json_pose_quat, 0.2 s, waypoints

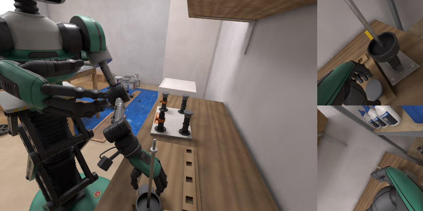R 459 -52 410, 17 99 -3, 91 -17 -39, 96, tips 15 -12 123, 21 106 124, 4 106 125, -13 107 122, -28 104 102. L 555 50 49, 0 0 -100, -92 -38 0, 56, tips 15 -12 124, 21 -83 125, 4 -82 125, -12 -83 122, -27 -85 109. Base. Camera 748 -215 503, -51 75 -42, 80 59 9
{"right": {"position": [0.459, -0.052, 0.410], "rotation": [0.546, -0.628, -0.344, -0.434], "gripper": 0.096, "thumb": [0.015, -0.012, 0.123], "index": [0.021, 0.106, 0.124], "middle": [0.004, 0.106, 0.125], "ring": [-0.013, 0.107, 0.122], "little": [-0.028, 0.104, 0.102]}, "left": {"position": [0.555, 0.050, 0.049], "rotation": [0.001, -0.832, 0.555, 0.000], "gripper": 0.056, "thumb": [0.015, -0.012, 0.124], "index": [0.021, -0.083, 0.125], "middle": [0.004, -0.082, 0.125], "ring": [-0.012, -0.083, 0.122], "little": [-0.027, -0.085, 0.109]}, "base": [0.000, 0.000, 0.000]}

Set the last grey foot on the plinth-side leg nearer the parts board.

{"right": {"rotation": [0.545, -0.628, -0.346, -0.434]}, "left": {"position": [0.554, 0.051, 0.033], "rotation": [0.002, -0.832, 0.555, -0.001], "thumb": [0.015, -0.011, 0.124], "index": [0.021, -0.082, 0.125]}, "base": [0.000, 0.000, -0.001]}
